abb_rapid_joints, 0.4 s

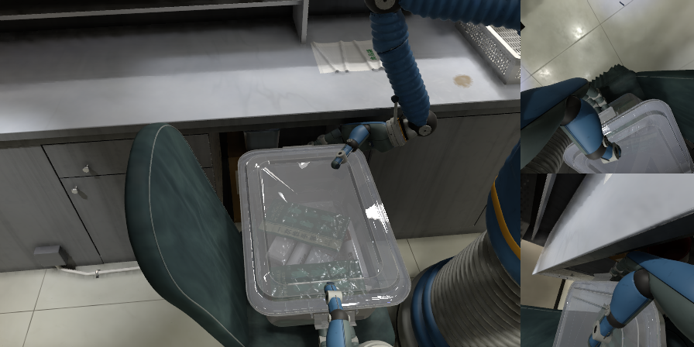R joints 98 20 -3 128 -10 91 101, 570 -386 667, 86 45 -24, 29 -82 -49, 154, tips 27 -18 196, 37 169 198, 7 168 200, -22 169 194. L joints 108 34 30 93 -11 -28 82, 655 137 692, 1 -95 -31, 0 -31 95, 101, tips 26 -12 198, 37 -139 200, 7 -139 200, -22 -139 194. Torso joints 141. Camera 834 540 1584, -5 -69 -72, -100 9 -1
T_ROB_R: MoveAbsJ [98.2,20.2,-2.7,127.9,-9.7,90.7,100.8], vmax, fine, tool0;
T_ROB_R: g_MoveTo 153.6;
T_ROB_R: Set_thumb [26.6,-17.6,196.3];
T_ROB_R: Set_index [37.1,168.7,197.6];
T_ROB_R: Set_middle [7.1,168.0,200.0];
T_ROB_R: Set_ring [-22.2,168.9,193.9];
T_ROB_L: MoveAbsJ [107.9,33.5,29.9,93.4,-11.5,-28.3,82.4], vmax, fine, tool0;
T_ROB_L: g_MoveTo 101.4;
T_ROB_L: Set_thumb [26.2,-11.8,198.1];
T_ROB_L: Set_index [37.2,-139.0,199.6];
T_ROB_L: Set_middle [7.1,-139.2,199.8];
T_ROB_L: Set_ring [-22.1,-138.8,193.6];
Set_torso [141.0];

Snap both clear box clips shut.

T_ROB_R: MoveAbsJ [96.3,16.1,2.5,128.2,5.3,100.2,90.9], vmax, fine, tool0;
T_ROB_R: Set_thumb [26.6,-17.7,196.5];
T_ROB_R: Set_index [37.1,165.7,198.6];
T_ROB_R: Set_middle [7.1,168.0,199.9];
T_ROB_R: Set_ring [-22.2,168.7,193.2];
T_ROB_L: MoveAbsJ [112.7,34.8,28.4,95.2,-11.4,-31.1,83.3], vmax, fine, tool0;
T_ROB_L: g_MoveTo 99.9;
T_ROB_L: Set_thumb [26.3,-12.2,198.1];
T_ROB_L: Set_index [37.1,-137.8,199.6];
T_ROB_L: Set_middle [7.1,-136.8,199.8];
T_ROB_L: Set_ring [-22.1,-138.5,193.6];
